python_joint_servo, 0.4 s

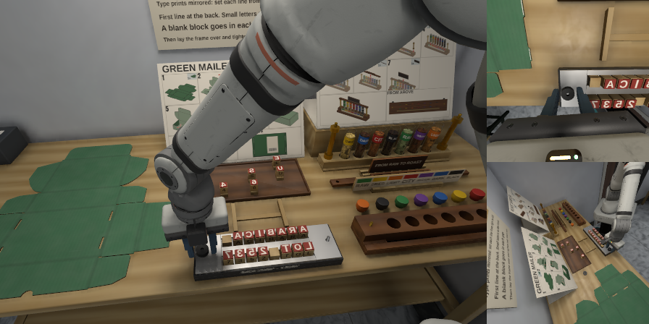R joints -17 26 114 0 40 -134, 515 136 47, 0 0 -100, -48 -88 0, 34. Torso joints 419. Base. Camera 226 261 521, 60 -49 -63, -64 -77 -1
arm.servo_j([-0.291, 0.456, 1.996, -0.003, 0.690, -2.343])
arm.gripper.move(0.034)
torso.move(0.419)
base.move(0.000, 0.000, 0.000)

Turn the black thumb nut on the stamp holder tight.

arm.servo_j([-0.291, 0.456, 1.996, -0.003, 0.688, -2.933])
arm.gripper.move(0.000)
